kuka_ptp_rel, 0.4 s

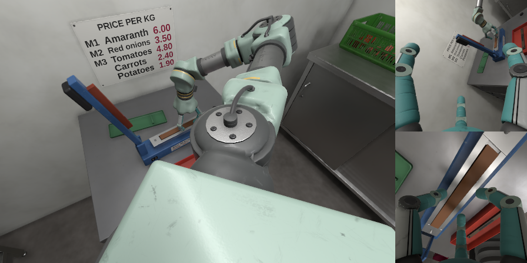R joints 80 101 -110 111 -121 71 28, 252 -566 110, 3 -3 -100, -82 56 -4, 57, tips 0 -36 147, 32 18 147, -32 19 147. L joints 89 52 -94 106 -16 48 141, 459 45 443, -9 -99 -7, -91 11 -41, 142, tips 0 82 147, 71 -41 147, -71 -41 147. Torso joints 482. Base. Head -73 51. Camera 48 -74 692, 19 -60 -77, -95 -30 0

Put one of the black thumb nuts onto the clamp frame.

R: PTP_REL {A1 -1.17, A2 11.87, A3 -0.27, A4 -2.13, A5 -0.23, A6 -18.67, A7 -28.39}
R: GRIP(42.0)
R: SET_thumb({thumb_x 0.0, thumb_y 3.3, thumb_z -0.1})
R: SET_index({index_x -2.1, index_y -1.8, index_z 0.0})
R: SET_middle({middle_x 2.8, middle_y -1.9, middle_z -0.1})
L: PTP_REL {A1 -0.50, A2 -0.13, A3 0.00, A4 -0.32, A5 -0.08, A6 0.19, A7 -0.48}
SET_torso({t1 3.5})
